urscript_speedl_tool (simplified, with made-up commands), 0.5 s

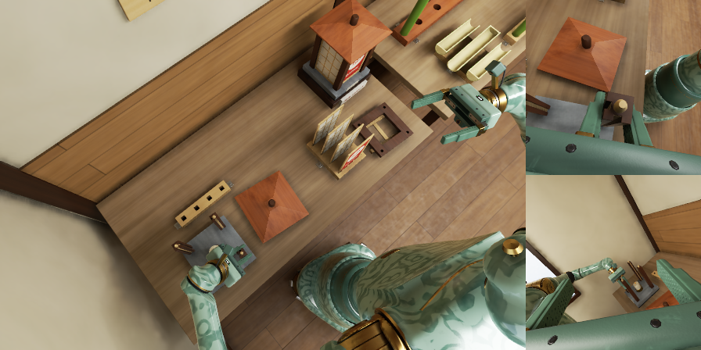R 385 647 328, -95 7 -30, -25 35 90, 110. L -51 1024 60, 53 74 42, 63 0 -78, 24. Base. Camera 1215, 1 96 29, 100 -1 0

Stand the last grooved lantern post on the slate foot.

right: speedl(in_tool([0.000, 0.000, 0.000, 0.00, 0.00, 0.00]), a=5)
right: rq_move(0)
left: speedl(in_tool([-0.001, 0.001, -0.001, 0.00, 0.00, 0.00]), a=5)
left: rq_move(140)
set_base([0.000, 0.000, 0.000])
